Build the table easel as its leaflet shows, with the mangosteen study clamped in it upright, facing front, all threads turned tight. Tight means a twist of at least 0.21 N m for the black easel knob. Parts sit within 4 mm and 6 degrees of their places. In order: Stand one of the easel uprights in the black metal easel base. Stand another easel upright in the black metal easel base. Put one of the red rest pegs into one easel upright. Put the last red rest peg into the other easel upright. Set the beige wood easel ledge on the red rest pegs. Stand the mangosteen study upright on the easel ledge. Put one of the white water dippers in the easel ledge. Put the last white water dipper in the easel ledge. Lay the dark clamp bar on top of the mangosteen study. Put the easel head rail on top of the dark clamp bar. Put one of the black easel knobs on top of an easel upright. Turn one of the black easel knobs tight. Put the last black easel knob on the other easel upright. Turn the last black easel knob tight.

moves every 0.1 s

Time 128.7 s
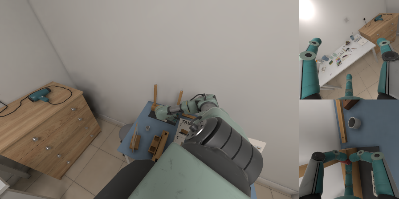C543 R554678396559568544431570485010t500486632i509504630m486507632e570596346 L367531151423530556560504580142t500582647i571459647m429459647e411479178 E452543

R501498502
R501499502
R501499501
R501499501
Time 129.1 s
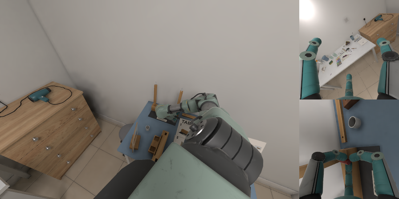C543 R554678396559569542430569484010t500486632i509504630m486507632e570595346 L367531151423530556560504580142t500582647i571459647m429459647e411479178 E452543

R501499501
hold
R501499501
hold
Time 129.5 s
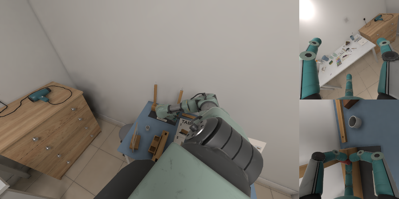C543 R554678397559569542430569484010t500486632i509504630m486507632e570595346 L367531151423530556560504580142t500582647i571459647m429459647e411479178 E452543

hold
R501499501
R501499502
R501499499t500505498i498499499m505494496
Ri497499499
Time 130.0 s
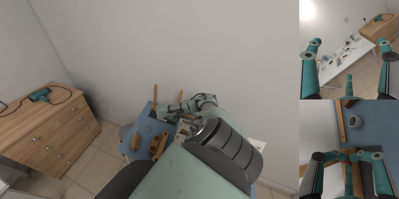C543 R554678397559569542430569484010t500486631i509504630m487507632e570595347 L367531151423530556560504580142t500582647i571459647m429459647e411479178 E452543

R501499499
Rt500505497m506493495
hold
hold
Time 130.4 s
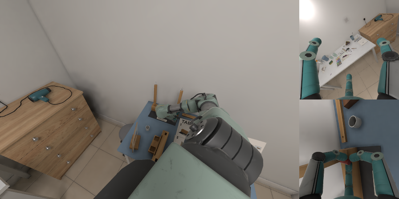C543 R554679397559569543430570484010t500486632i509504630m486507632e570595346 L367531151423530556560504580142t500582647i571459647m429459647e411479178 E452543

R500499499t500504498i499499499m505494496
R499499498t500503499i500500499m504495497
R499499497t500503498
R499499496i499500500
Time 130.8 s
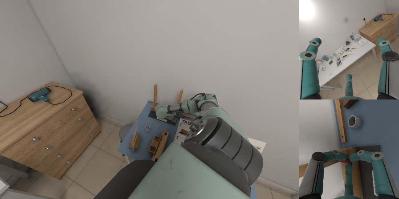C543 R554679397559569543430569484011t500486632i510504630m486507632e570596346 L367531151423530556560504580142t500582647i571459647m429459647e411479178 E452543

R499499496i499500500
R499498496
hold
hold
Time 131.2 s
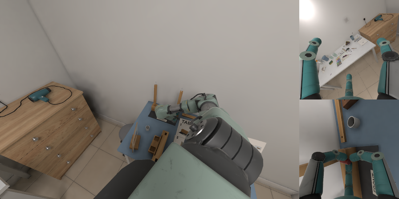C543 R554678396559569543430570484011t500486632i510504631m486507632e570596346 L367531151423530556560504580142t500582647i571459647m429459647e411479178 E452543

R501499499t500504498
Ri498499499
Rm505494496
Rt500505497
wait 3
R500499499499499501500
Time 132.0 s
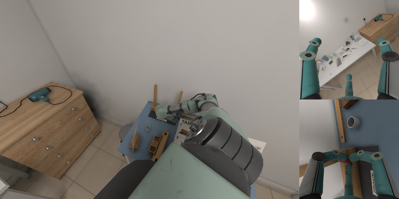C543 R554679396559569542430569484010t500486632i509504630m486507632e570596346 L367531151423530556560504580142t500582647i571459647m429459647e411479178 E452543

R500500500
R501500501
R501499502
hold
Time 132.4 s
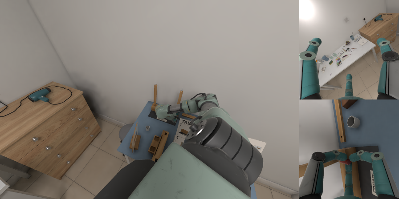C543 R554679396558570542430569482010t500486632i509504630m486507632e570595346 L367531151423530556560504580142t500582647i571459647m429459647e411479178 E452543

R500499501
R501499501
R501499501
R501499501
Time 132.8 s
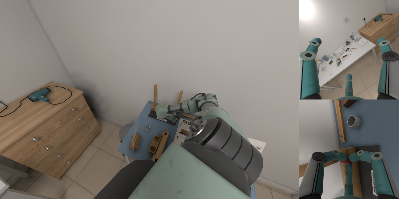C543 R554679397558570542430569482010t500486632i509504630m486507632e570595346 L367531151423530556560504580142t500582647i571459647m429459647e411479178 E452543

hold
R501499501
R501498501
R502498502
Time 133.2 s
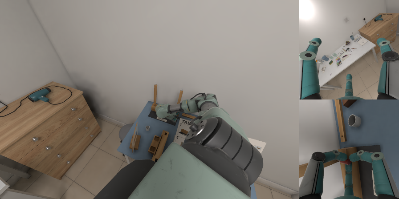C543 R554679397558570542430569482010t500486632i509504630m486507632e570595346 L367531151423530556560504580142t500582647i571459647m429459647e411479178 E452543

R502498503
R503498504
R503499505
R503499505
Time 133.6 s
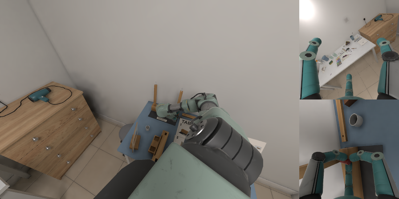C543 R555679399558570542430569482010t500486632i509504630m486507632e570595347 L367531151423530556560504580142t500582647i571459647m429459647e411479178 E452543

R503499505
R502498505
R503498505
R500499499i497499498m506493495
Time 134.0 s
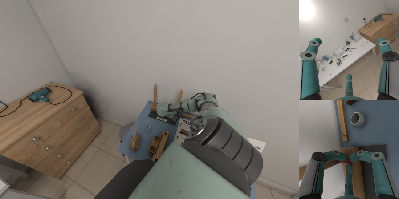C543 R555679401558570542430569482010t500486632i509504630m486507632e570595347 L367531151423530556560504580142t500582647i571459647m429459647e411479178 E452543

Rt500505497
hold
hold
hold
hold
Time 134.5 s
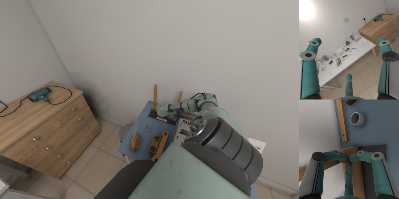C543 R555679400558570542430569482010t500486632i509504630m486507632e570595347 L367531151423530556560504580142t500582647i571459647m429459647e411479178 E452543

R501498500t500504498i499500500m506494496
R502498501
R502498502
R502498503
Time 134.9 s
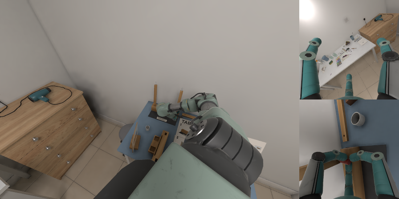C543 R555679400558570542430569482010t500486632i509504631m487507632e570595347 L367531151423530556560504580142t500582647i571459647m429459647e411479178 E452543

R502499504
R503499504t500505497i498499498m506494495
Rt500506497m506493495
Rt500505498
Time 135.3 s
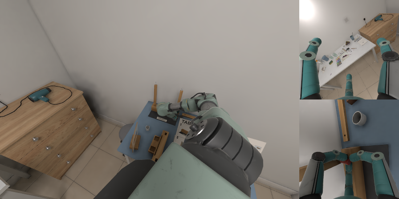C543 R556679402558570542430569482010t500486632i509504630m487507632e570595347 L367531151423530556560504580142t500582647i571459647m429459647e411479178 E452543

hold
Rt500503498i499500499m505494496
Rt500504498i498499499
Rt500505497m506493495
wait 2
Rt500503499i499500499m503496498
Rt500500501i500501500m501500500
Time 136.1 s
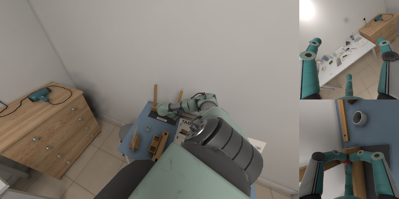C543 R556679402558570542430569482010t500486632i510504630m487507632e570595347 L367531151423530556560504580142t500582647i571459647m429459647e411479178 E452543

Rt500498500i501501500m499501500
Rt500497500i503501500m498501500
Rt500496500i504502500m496501500
Rt500495500i506504501m495502500
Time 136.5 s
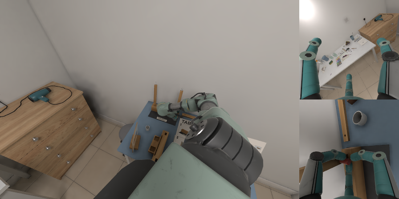C543 R556679402558570542430569482017t500482632i513506630m484508632e569595347 L367531151423530556560504580142t500582647i571459647m429459647e411479178 E452543

Ri506504501
Ri504504501m499502500
Ri503502501
hold
R499497498i501501501
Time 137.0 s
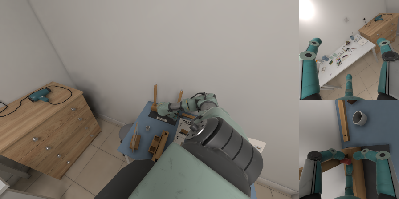C543 R556679402558570542430569482026t500479632i518510632m482511632e569595347 L367531151423530556560504580142t500582647i571459647m429459647e411479178 E452543

R497496496
R492491492
R486485486
R483482483
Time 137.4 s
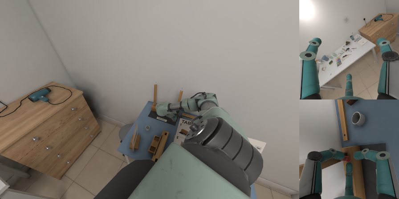C543 R553677399558570542429569482026t500479632i518510632m482511632e570594347 L367531151423530556560504580142t500582647i571459647m429459647e411479178 E452543

R484482484
R488486488
R493492493
hold
